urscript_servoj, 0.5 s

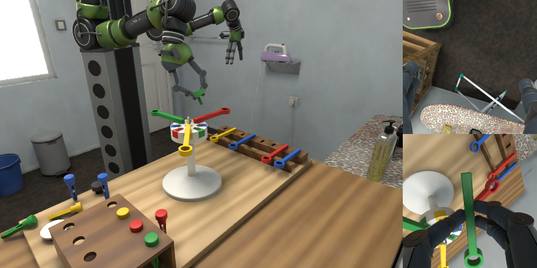R joints 7 -20 127 -21 -110 -40, 383 -283 261, 50 1 -87, 74 52 43, 6, tips 0 -12 144, 12 11 147, -12 11 147. L joints 21 -19 126 -33 -85 -125, 329 382 260, 0 0 -100, 17 99 0, 126, tips 0 75 145, 12 -74 147, -12 -74 147. Torso joints 842. Base. Camera 655 -944 449, -34 85 -41, 93 36 -3
servoj([0.1167, -0.3469, 2.2224, -0.3605, -1.9134, -0.6900]) # right
rq_move(243) # right
set_thumb([0.000, -0.012, 0.144]) # right
set_index([0.012, 0.011, 0.147]) # right
set_middle([-0.012, 0.011, 0.147]) # right
servoj([0.3720, -0.3262, 2.2038, -0.5829, -1.4854, -2.1771]) # left
rq_move(0) # left
set_thumb([0.000, 0.075, 0.145]) # left
set_index([0.012, -0.074, 0.147]) # left
set_middle([-0.012, -0.074, 0.147]) # left
set_torso([0.842])
set_base([0.000, 0.000, 0.0000])

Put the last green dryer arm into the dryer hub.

servoj([0.3117, 0.1059, 1.8373, -0.6667, -1.9200, -1.6428]) # right
rq_move(255) # right
set_thumb([0.000, 0.007, 0.135]) # right
set_index([0.012, -0.005, 0.139]) # right
set_middle([-0.012, -0.007, 0.139]) # right
set_base([0.000, 0.000, 0.0001])
